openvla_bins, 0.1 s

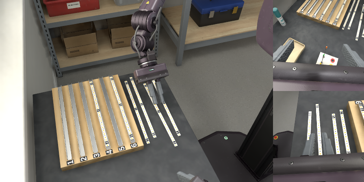R 76 32 908, 26 96 -6, -95 25 -21, 15. L 59 224 569, -52 -3 85, 78 -43 46, 110. Camera 743, -1 -68 -74

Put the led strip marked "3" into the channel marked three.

129 133 129 128 128 128 34 128 128 128 128 128 128 255
